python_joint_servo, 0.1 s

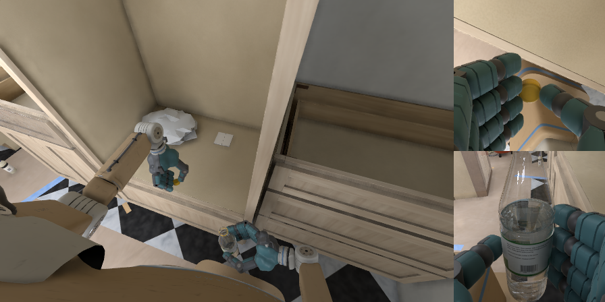R joints 0 -6 53 68 -78 -32, 276 70 92, -5 94 -32, 100 3 -7, 55, tips 0 -45 180, 43 36 183, 14 36 183, -14 36 183, -43 36 183. L joints 11 29 77 39 -92 116, 430 395 155, -7 -18 -98, 48 -87 13, 20, tips 0 26 180, 43 -20 184, 14 -20 184, -14 -20 184, -43 -20 184. Torso joints 520. Camera 94 29 906, 59 21 -78, 34 -94 0
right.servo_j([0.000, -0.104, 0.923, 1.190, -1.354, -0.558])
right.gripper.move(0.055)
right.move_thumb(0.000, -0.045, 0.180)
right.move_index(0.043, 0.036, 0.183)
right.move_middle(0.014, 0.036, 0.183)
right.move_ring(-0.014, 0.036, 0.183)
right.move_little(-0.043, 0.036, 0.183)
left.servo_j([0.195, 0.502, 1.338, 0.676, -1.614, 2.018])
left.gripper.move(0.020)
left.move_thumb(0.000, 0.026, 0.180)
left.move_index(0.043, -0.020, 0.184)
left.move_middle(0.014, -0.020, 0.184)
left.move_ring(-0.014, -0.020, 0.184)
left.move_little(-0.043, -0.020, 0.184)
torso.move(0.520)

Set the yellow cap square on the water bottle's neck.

right.servo_j([0.020, -0.102, 0.879, 1.131, -1.298, -0.541])
right.gripper.move(0.040)
right.move_thumb(0.000, -0.024, 0.176)
right.move_index(0.043, 0.028, 0.181)
right.move_middle(0.014, 0.028, 0.181)
right.move_ring(-0.014, 0.026, 0.181)
right.move_little(-0.043, 0.026, 0.181)
left.servo_j([0.124, 0.434, 1.485, 0.672, -1.704, 2.164])
left.gripper.move(0.005)
left.move_thumb(0.000, 0.021, 0.179)
left.move_index(0.043, -0.017, 0.183)
left.move_middle(0.014, -0.017, 0.183)
left.move_ring(-0.014, -0.017, 0.183)
left.move_little(-0.043, -0.017, 0.183)
